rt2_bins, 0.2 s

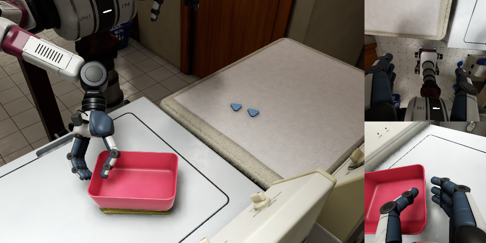R 700 -377 1125, 62 -47 -63, -68 -72 -13, 26, tips 0 -24 145, 23 20 146, 0 20 146, -23 21 146. L 453 79 1319, 0 0 -100, 0 -100 0, 126, tips 0 76 145, 23 -74 147, 0 -74 147, -23 -74 147. Camera 1205 -544 1738, -55 49 -67, 66 75 1

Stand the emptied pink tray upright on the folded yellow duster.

0 121 133 146 128 128 128 137 128 126 128 128 135 128 128 136 128 128 133 128 128 128 128 128 128 128 0 128 128 128 128 128 128 128 128 128 128 128 128
